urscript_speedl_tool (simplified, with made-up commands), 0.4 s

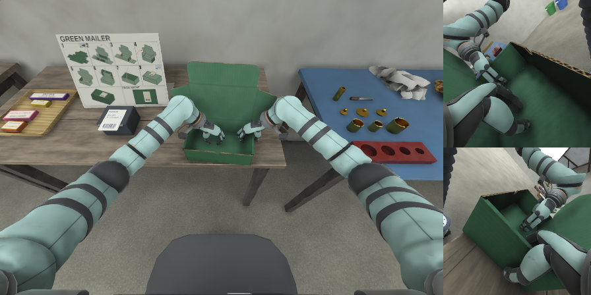R 110 536 391, 0 100 0, -99 0 13, 30, tips 13 20 104, 18 60 105, 4 64 104. L -32 545 390, 0 100 0, -100 0 0, 22, tips 13 -21 104, 18 -56 105, 4 -56 105. Base. Head 0 48. Camera 1339, 0 83 56, 100 0 0

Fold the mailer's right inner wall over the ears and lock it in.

right: speedl(in_tool([0.002, 0.000, 0.001, -0.02, 0.00, 0.00]), a=5)
right: rq_move(217)
right: set_thumb([0.001, 0.015, -0.003])
right: set_index([0.000, -0.010, -0.001])
right: set_middle([0.000, -0.006, 0.000])
left: speedl(in_tool([0.000, 0.000, 0.000, 0.00, 0.00, 0.00]), a=5)
left: rq_move(192)
left: set_thumb([0.000, 0.000, 0.000])
left: set_index([0.000, 0.000, 0.000])
left: set_middle([0.000, 0.000, 0.000])
set_base([0.000, 0.000, 0.000])
set_head([0.00, 0.00])
